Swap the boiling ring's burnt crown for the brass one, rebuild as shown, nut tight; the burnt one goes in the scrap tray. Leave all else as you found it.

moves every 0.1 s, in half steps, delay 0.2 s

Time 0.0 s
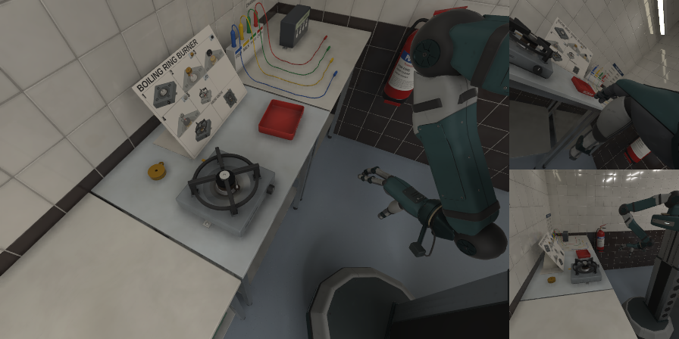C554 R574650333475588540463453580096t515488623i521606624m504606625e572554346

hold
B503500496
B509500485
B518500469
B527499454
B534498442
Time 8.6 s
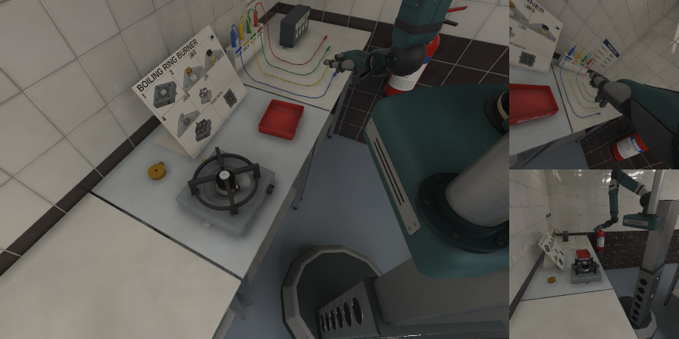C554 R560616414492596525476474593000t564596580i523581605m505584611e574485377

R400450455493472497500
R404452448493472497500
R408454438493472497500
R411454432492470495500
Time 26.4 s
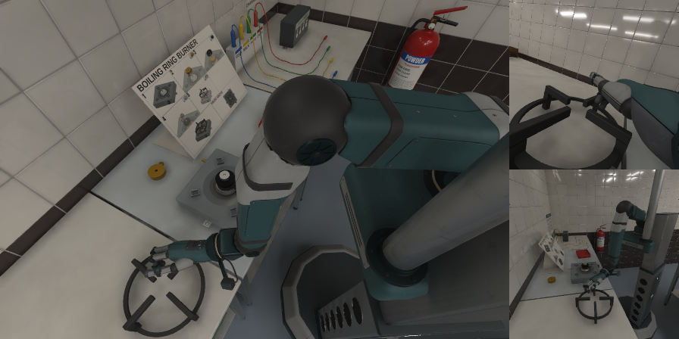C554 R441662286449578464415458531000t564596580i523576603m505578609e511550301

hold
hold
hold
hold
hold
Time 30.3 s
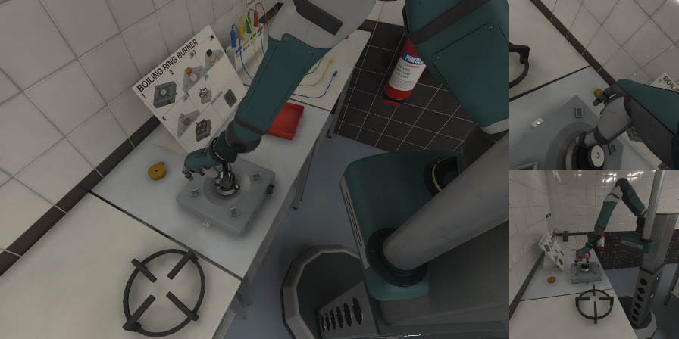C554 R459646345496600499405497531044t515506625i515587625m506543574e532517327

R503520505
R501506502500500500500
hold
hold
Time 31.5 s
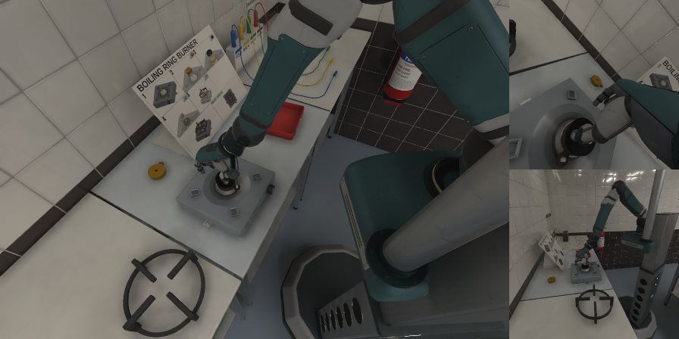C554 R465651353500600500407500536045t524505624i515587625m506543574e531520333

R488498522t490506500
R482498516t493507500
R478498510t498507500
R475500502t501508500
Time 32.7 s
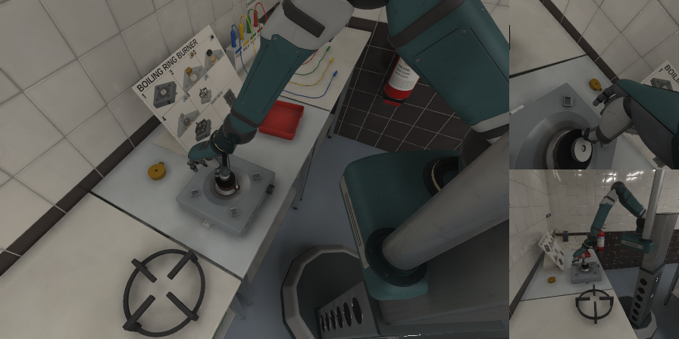C554 R460650354500600500406500534029t512521624i515587625m506543574e530521333

R532506505499504498500t501480500
R524504515500504500500t495482499
R511500521500504500500t494488499
R502500522500504500500t493494499
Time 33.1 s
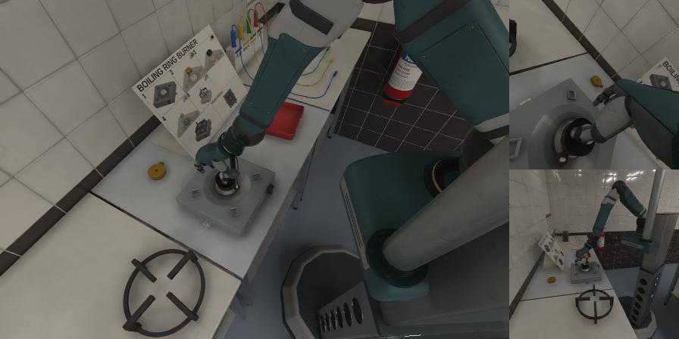C554 R465650353500600500407500535045t526505624i515587625m506543574e531520332

R491498520500504500500t493500500
R485498517t494503500
R479498511t494507501
R473500503t495510500
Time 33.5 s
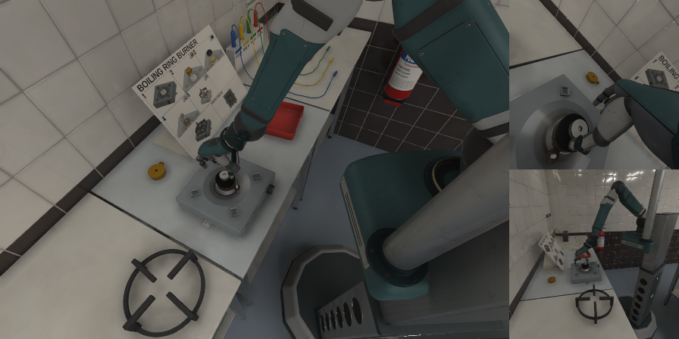C554 R465650358500600500408500538055t519495623i515587625m506543574e532520335

R472500494501498502500t499512501
R477498486501496502500t505513501
R486500478500496500500t512511501
R498500475500496500500t516509502
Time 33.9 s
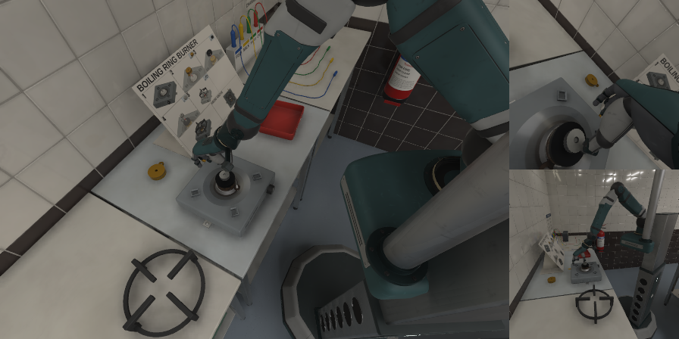C554 R461650358500600500407500537048t502502622i515587625m506543574e531522335

R511502476t518502502
R521504481t516494502
R529506493t513490501
R532506501t507487501
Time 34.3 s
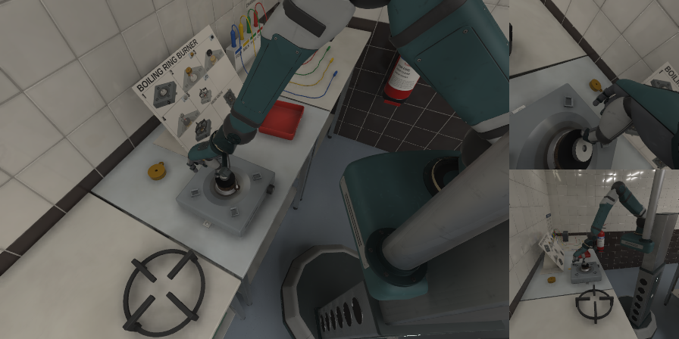C554 R460650353500600500406500533031t514519623i515587625m506543574e530521332

R529504508500504500500t500485500
R523502514500504500500t496486500
R513500520500506500500t495489500
R504500524t493494500
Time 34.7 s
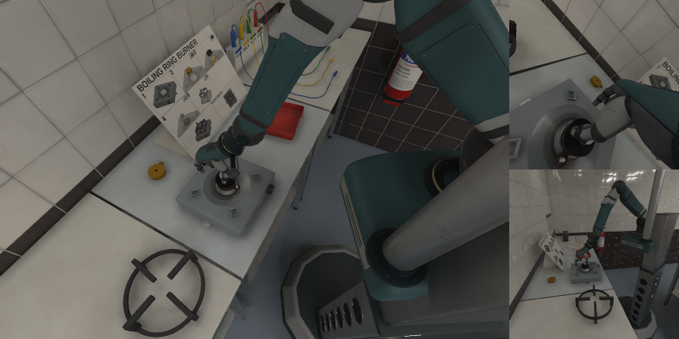C554 R465650353500600500406500535042t527508624i515587625m506543574e532520332

R492500522500502500500t492499500
R483500518500502500500t490503500
R476498511t489507500
R472498504501498502500t490511500
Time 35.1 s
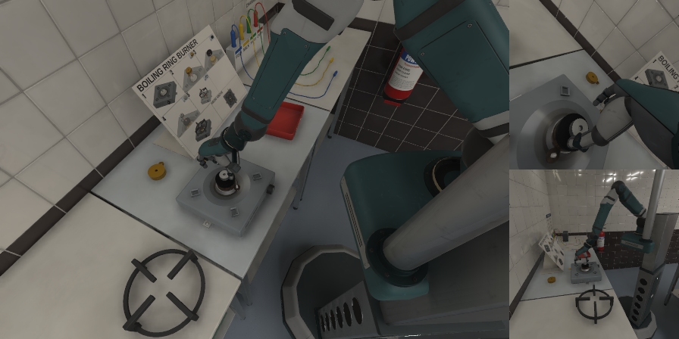C554 R466650358500600500408500538054t522496624i515587625m506543574e532520334

R471500495501496502500t497513500
R475500487500496500500t504513500
R486500478500496500500t511510501
R498500475t514507502
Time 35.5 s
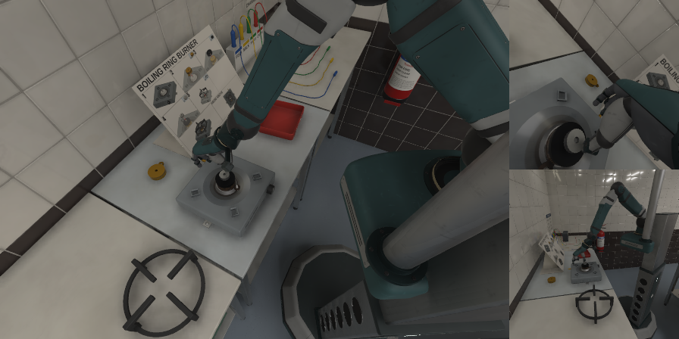C554 R461650358500600500407500536047t502504622i515587625m506543574e531521335

R512502478500498500500t515500502
R522504483t513494502
R530504490t511488501
R532506498498504501500t505485501
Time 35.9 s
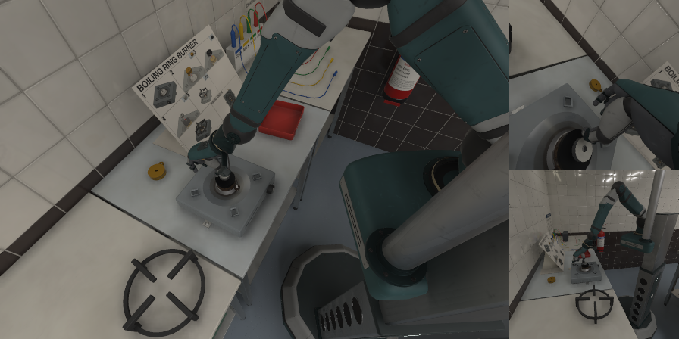C554 R460649353500600500406500533029t513521623i515587625m506543574e530521332

R530506507t499482501
R526504514500504500500t493483500
R514502522500504500500t492487500
R504500524500504500500t491494499
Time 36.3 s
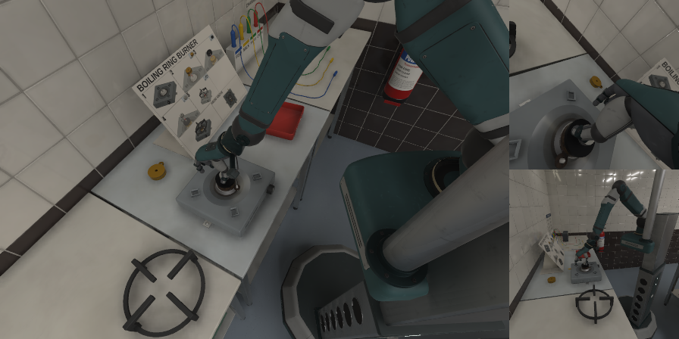C554 R465650353500600500407500535041t527509624i515587625m506543574e532519332

R491500520t490500500
R483498518500502500500t491503500
R476498511500500500500t494506500
R473500503t498509500
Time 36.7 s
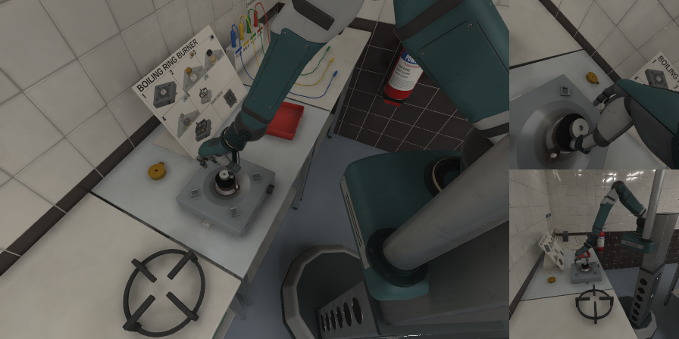C554 R465650358500600500408500538054t517497624i515587625m506543574e532520334

R474498493501496502500t503510500
R479498485501496502500t508510501
R486500478500496500500t513508502
R498500475t516505502
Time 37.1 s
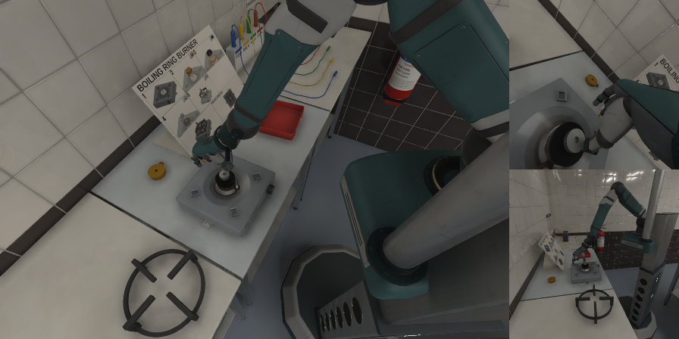C554 R461650358500600500407500536046t502504622i515587625m506543574e531521334

R514504477500498500500t516499502
R524504482t513493501
R531504492500502500500t507489501
R532504501t501487500
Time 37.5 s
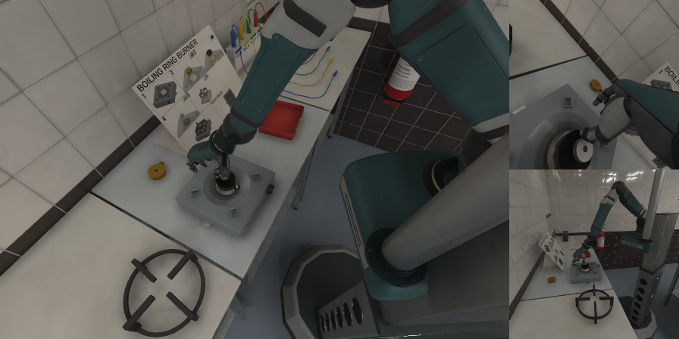C554 R460649353500600501406499533031t516519624i515587625m506543574e530521332

R527504509500504500500t496487500
R522502512500504500500t492488499
R512500511500504500500t492493499
Rt491498500
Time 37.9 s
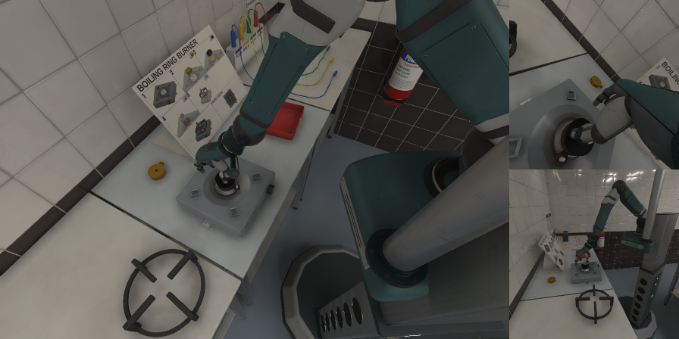C554 R465650353500600500406500535045t525506624i515587625m506543574e532519332

R500500500500500500500t494501500
R499500498t497503500
Rt499505500
Rt501505500
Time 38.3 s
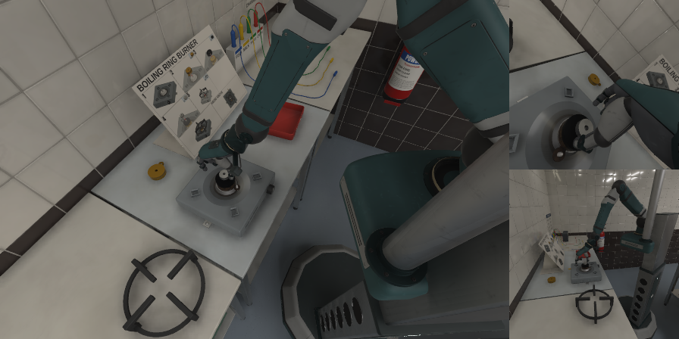C554 R466650355500600500407500537049t515501624i515587625m506543574e532519333

Rt501506500
Rt502506501
R497500502t502507501
Rt503508501
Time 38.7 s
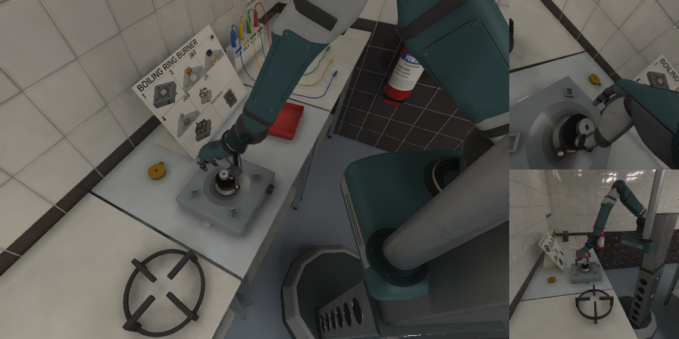C554 R466650354500600500407500536047t515503624i515587625m506543574e532519333

hold
Rt503510500
R497500507
R496500517500502500500t503511500
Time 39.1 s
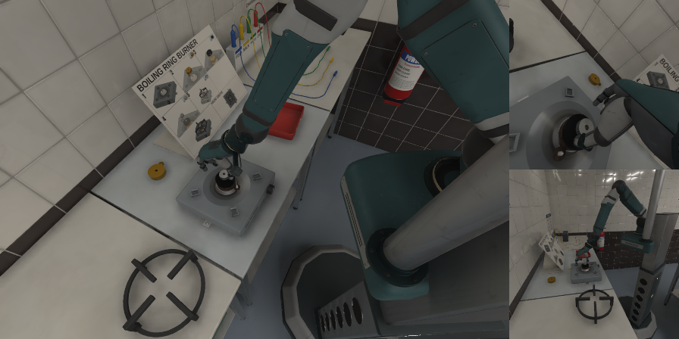C554 R466650354500600500407500536047t516503624i515587625m506543574e532519333

R491498523500504500500t502511500
R484498523t502513500
R475498516t503514500
R472500509t506515501
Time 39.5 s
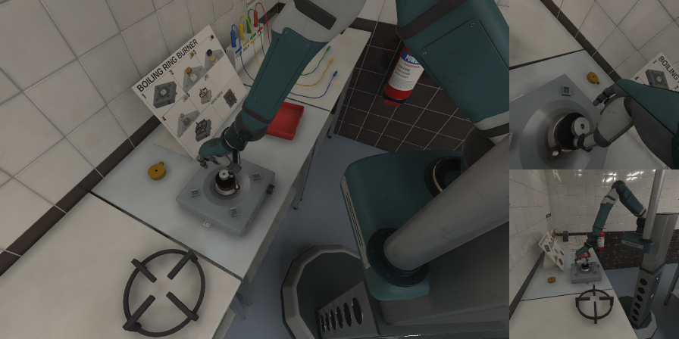C554 R466650357501600500407501538048t515502624i515587625m506543574e532519334

R473500499501500502500t510515501
R479502490500498500500
R488502482500496500500t508502500
R499500479t503497500
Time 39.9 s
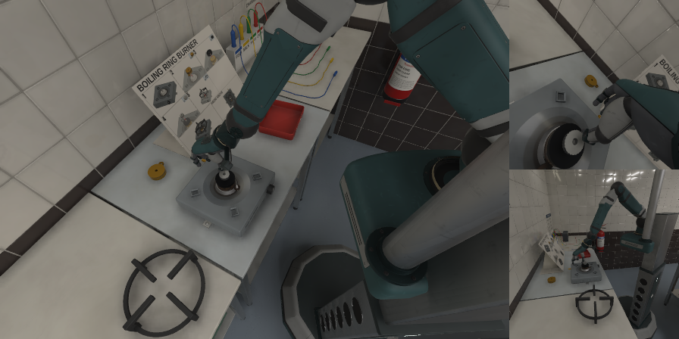C554 R460650358500600500407500537032t515518624i515587625m506543574e531521334

R507500481498498501500t498491500
R512500482500498500500t496489501
R521500484t495487500
R529502486t493486500
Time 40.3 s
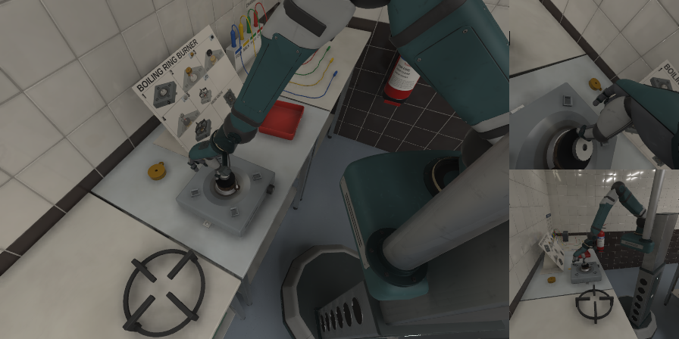C554 R460650354500600500406500535032t520518624i515587625m506543574e530521333

R538504492t491485499
R542502502500502500500t489488499
R534500504500504500500t493495499
R518500502500502500500t500502500
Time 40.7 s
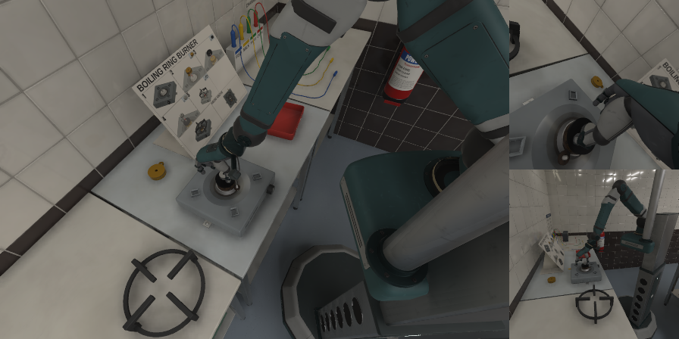C554 R466650352500600500406500535047t515503624i515587625m506543574e532519332

Rt503506501
R500500500
hold
R504500500497506502500t501511500i500488500
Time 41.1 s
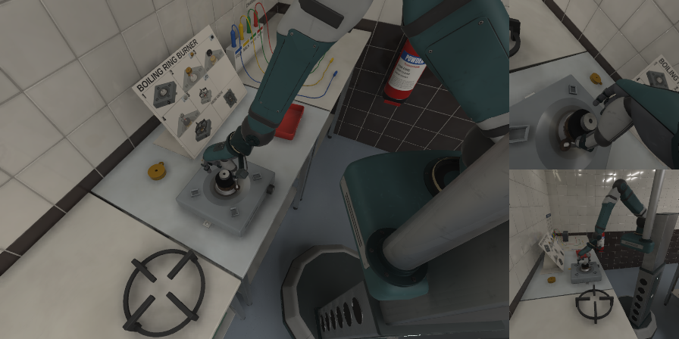C554 R469650353500600500407500536046t514504624i515587625m506543574e533518332

R512498500489518505500
R517498501482528509500t501509500
R517498501480530510500t500502500
R513498501482530512500t500502500
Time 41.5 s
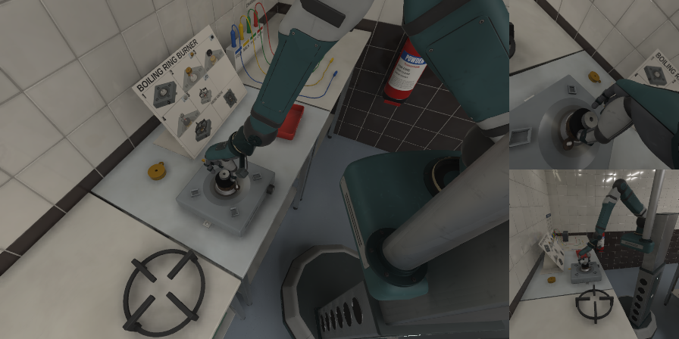C554 R471650352497600495410500544031t515514625i515577626m506543574e534517333

R507500503482528512500t500502500
R505502504483528514500i500497500
R504502502484528515500t501510498i501489498m500500498
R506502501484528515500t500501500i500501500m500500501
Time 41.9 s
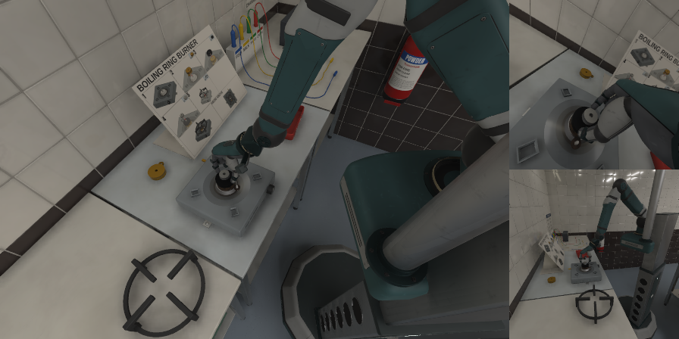C554 R473649352486598483422500562028t515517625i515575626m506543574e535517334

R506502501485526517500m500500501
R506502501484526520500i499506501m500500501
R506502501484526520500
R506502501485524521500
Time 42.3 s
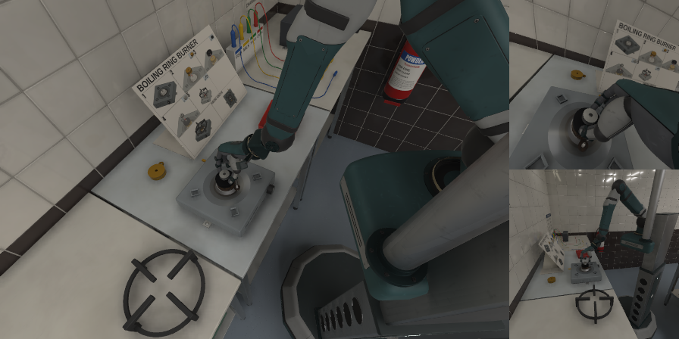C554 R473650352470592476436499577025t515519624i516574625m506543575e534518335

R506502501486522523500
R506504501489518519500
R503502501
hold
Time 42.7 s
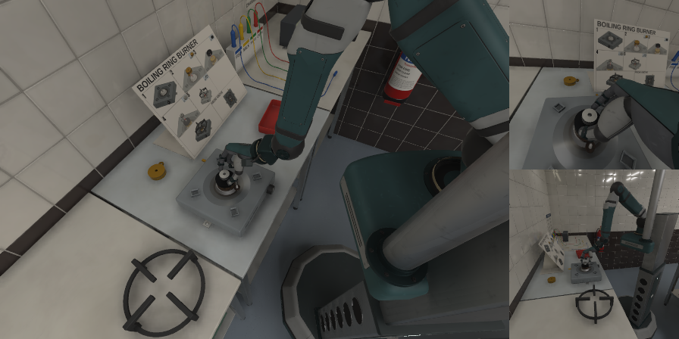C554 R473650352452583472450500586026t515518625i515575626m506543574e532521336

hold
hold
Rt500507500i500494500
hold
Rt500507500i500494500
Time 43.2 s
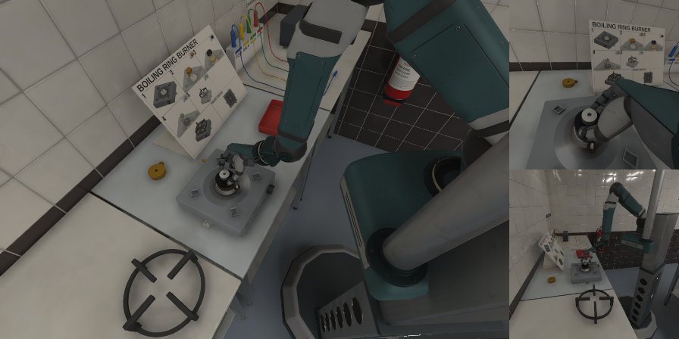C554 R473650352450582472452500587026t515518625i515575626m506543574e531522337

Rt500506500i500494500
Rt500505500i500494500
Rt500505500i500498500
Rt500507498i501492498m500500499
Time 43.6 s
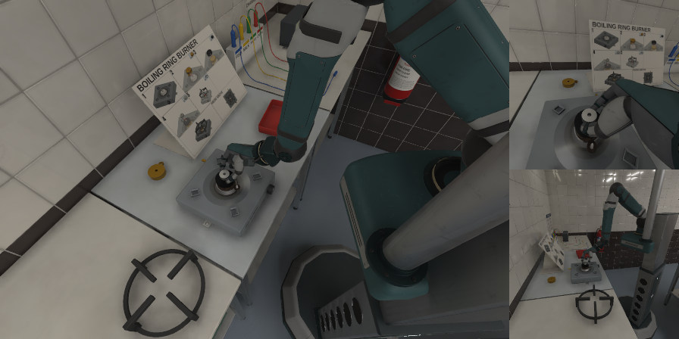C554 R473650352450582472452500587015t515526625i515568626m506543574e531522337

Rt501514496i502485496m500500497
Rt502520493i503479493
Rm500500497
Rt502520494i503479493m500500497
Rt501517495i502482494m500500497
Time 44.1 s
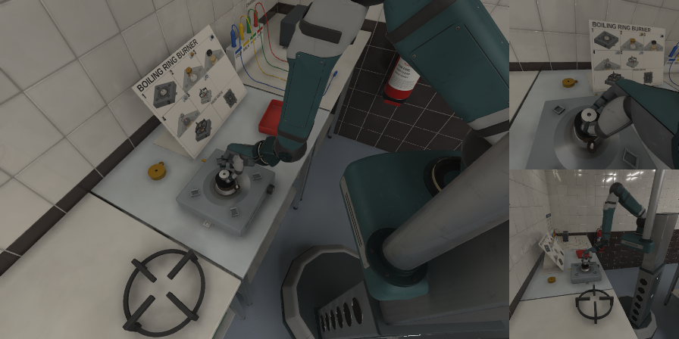C554 R473650352450582472451500587012t515528624i515567626m506543572e531522337

Rt501511498i502488497m500500497
Rt501509498i501490498m500500497
Rm500500497
R500498500m500500497
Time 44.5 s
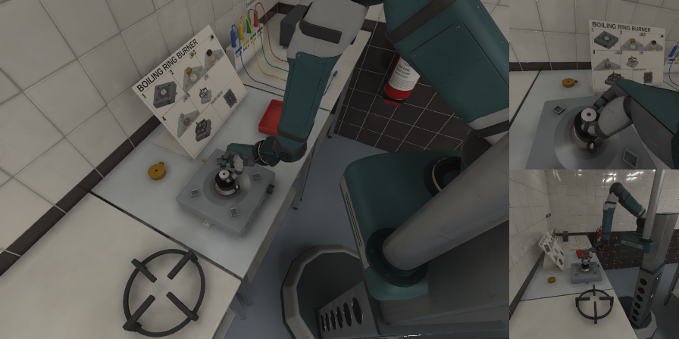C554 R473650352450582472452500587012t515528624i515566625m506544568e531522337

R500494500m500500497
R500486500
R499474503
R508474519500504500500m500501499
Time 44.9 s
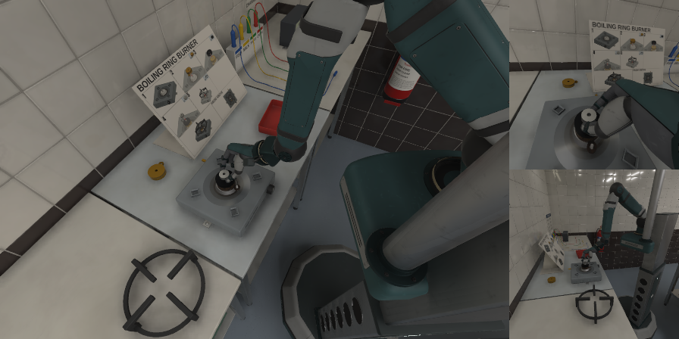C554 R473649352450582472452500587013t515527625i515567626m506544565e531522337

R526484548500512500500
R543502574500520500500
R552522588500524500500
R544544576500520500500t501511497i502488497
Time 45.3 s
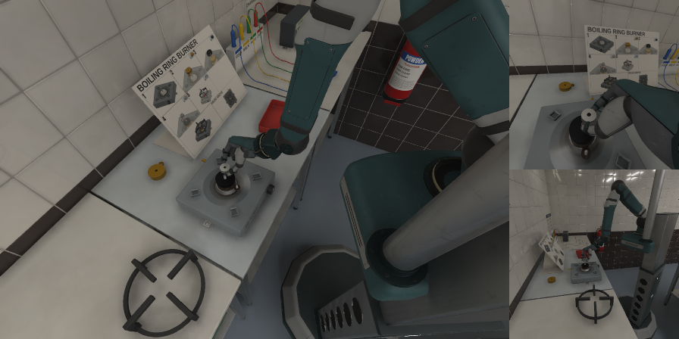C554 R475645357449582474455500589013t515527625i515567626m507544563e535518338

R525564543500512500500t501513497i502486496
R511568517t501515496i503485495
R504552507t501517495i503483494
R502530503t501511497i502489497m500501499
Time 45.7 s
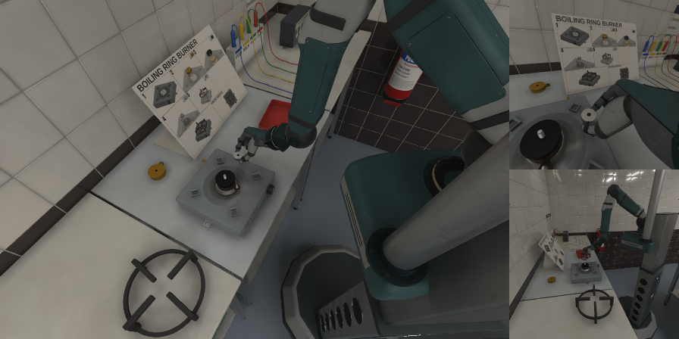C554 R483653371446582481467500594013t515528624i515567626m507545563e535525348

Rt501510498i501491498
R503502501
hold
Rt500511497i502489497
